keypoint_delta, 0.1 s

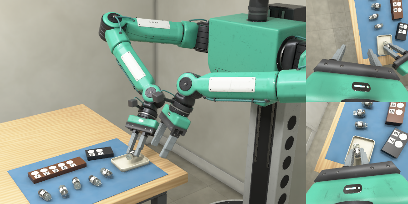R -71 639 1203, -34 75 -57, -85 1 52, 20. L 15 549 1061, -45 88 -14, -30 0 95, 72. Camera 680, 0 36 93, 100 1 0

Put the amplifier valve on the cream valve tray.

R499500500482500511517500490 L500501501500500500500500500
